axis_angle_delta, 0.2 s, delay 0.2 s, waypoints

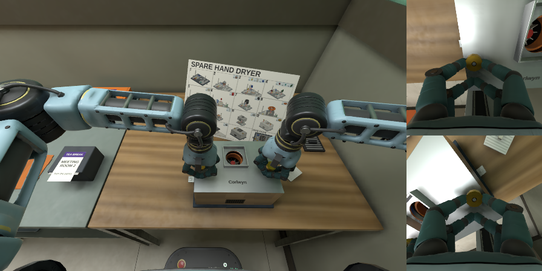R 356 -196 956, -1 0 -100, -61 -80 1, 20, tips 17 -18 130, 19 18 131, -19 4 126, -19 -4 126. L 352 9 956, 0 1 -100, -8 -100 -1, 20, tips 18 18 130, 19 -19 131, -19 -4 126, -19 4 126. Base. Camera 130 -1 1392, 63 1 -77, 1 -100 0

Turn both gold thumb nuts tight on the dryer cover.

right position: 1.2 0.8 0.1; rotation: 0.00 -0.01 -1.00 45.0; gripper: 0.5; thumb: 0.2 3.8 -2.7; index: 0.0 -5.2 -5.0; middle: 0.0 -3.8 -3.9; ring: 0.0 3.8 -3.9
left position: 0.6 1.3 0.1; rotation: -0.01 0.01 -1.00 45.0; gripper: 0.6; thumb: 0.1 -3.9 -2.7; index: 0.0 5.3 -5.1; middle: 0.0 3.8 -3.9; ring: 0.0 -3.7 -3.8
base: 0.0 0.0 0.0
